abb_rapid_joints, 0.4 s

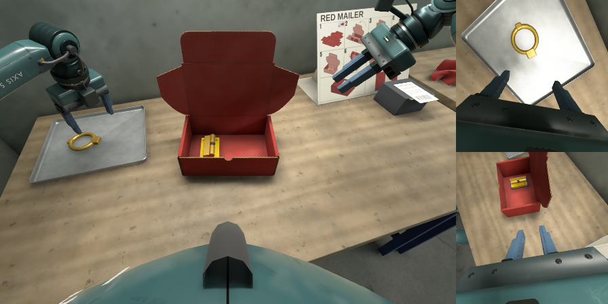R joints 71 44 -42 68 98 -98 -70, 567 -266 1003, 8 62 -78, 99 0 10, 30. L joints 76 48 -70 75 -111 95 -99, 567 365 893, 10 14 -98, 83 -55 0, 88. Torso joints 340. Base. Head 0 48. Camera 108 0 1266, 67 0 -74, 0 -100 0
T_ROB_R: MoveAbsJ [70.5,43.9,-42.3,67.9,98.2,-97.6,-69.8], vmax, fine, tool0;
T_ROB_R: g_MoveTo 30.5;
T_ROB_L: MoveAbsJ [76.1,47.6,-70.4,75.2,-111.4,94.8,-99.3], vmax, fine, tool0;
T_ROB_L: g_MoveTo 88.0;
Set_torso [340.1];
Set_base [0.0,0.0,0.0];
Set_head [0.0,47.9];

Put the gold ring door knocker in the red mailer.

T_ROB_L: MoveAbsJ [76.8,46.3,-70.3,57.6,-113.2,91.7,-99.0], vmax, fine, tool0;
Set_base [0.1,0.0,0.0];
